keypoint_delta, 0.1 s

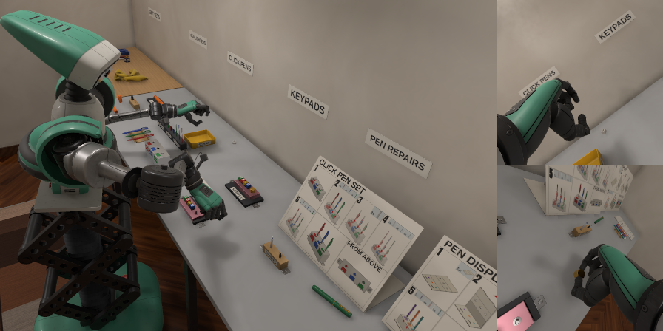R -75 834 947, 1 100 0, 89 -1 -46, 7, tips 18 31 107, 18 61 108, 7 45 63, -10 42 56, -22 42 51. L -154 747 1521, 72 66 22, -63 75 -18, 16, tips 17 -25 106, 17 -68 108, 7 -44 74, -10 -40 66, -21 -39 59. Base. Camera 919, 3 54 84, 100 -6 0

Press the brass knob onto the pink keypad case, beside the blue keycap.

R470508545503500495494501507t500504498i501493497m500500500r500500500l501500500 L500500500502498501496504499t500500500i500500500m500500500r500500500l499500499 B500500500
